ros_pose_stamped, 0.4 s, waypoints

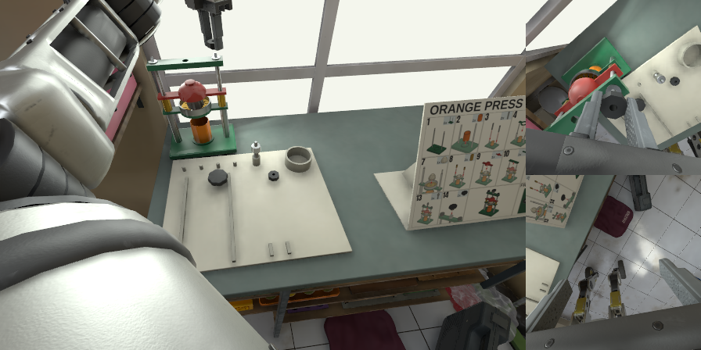R 505 -211 406, 0 0 -100, 0 -100 0, 110. L 502 568 313, 0 0 -100, -3 -100 0, 29. Base. Head 41 48. Camera 99 52 540, 50 44 -74, 66 -75 0
right_pose: {position: {x: 0.5052, y: -0.2109, z: 0.4064}, orientation: {x: -1.000, y: 0.000, z: -0.001, w: 0.001}}
right_gripper: {position: 0.1100}
left_pose: {position: {x: 0.5023, y: 0.5681, z: 0.3132}, orientation: {x: 1.000, y: -0.017, z: 0.001, w: 0.001}}
left_gripper: {position: 0.0286}
base: {forward: 0.0000, left: 0.0000, turn_left: 0.000}
head: {pan: 0.722, tilt: 0.837}

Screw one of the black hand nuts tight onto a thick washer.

right_pose: {position: {x: 0.5051, y: -0.2109, z: 0.4069}, orientation: {x: -1.000, y: 0.000, z: -0.001, w: 0.001}}
left_pose: {position: {x: 0.5030, y: 0.5685, z: 0.2965}, orientation: {x: 1.000, y: -0.018, z: 0.002, w: 0.000}}
left_gripper: {position: 0.0004}
base: {forward: 0.0001, left: -0.0001, turn_left: -0.001}
head: {pan: 0.721, tilt: 0.837}
